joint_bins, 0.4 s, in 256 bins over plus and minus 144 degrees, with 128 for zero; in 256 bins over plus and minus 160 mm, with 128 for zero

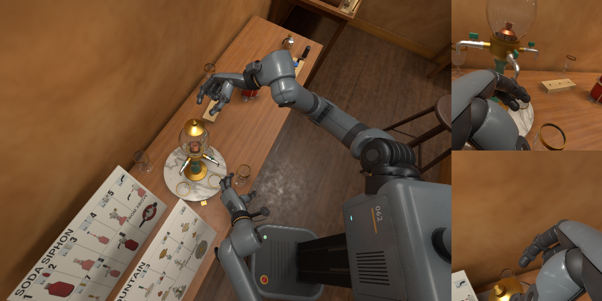R joints 16 55 14 128 52 -88 97, 572 -334 444, 47 61 -65, 67 -72 -19, 21, tips 16 21 124, 26 72 125, 6 44 74, -13 40 66. L joints 34 26 -50 96 -112 38 -143, 423 -188 196, -38 -70 -61, -88 48 0, 84, tips 17 4 124, 28 -97 125, 6 -97 125, -13 -40 67. Torso joints 729. Base. Camera 537 84 1012, -5 -44 -90, -99 -10 10

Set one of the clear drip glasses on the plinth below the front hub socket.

128 128 128 128 128 128 128 56 128 128 128 128 128 128 128 128 128 128 128 128 128 125 125 123 127 126 125 223 128 128 128 128 128 128 128 128 128 128 128 128 127 128 128 128
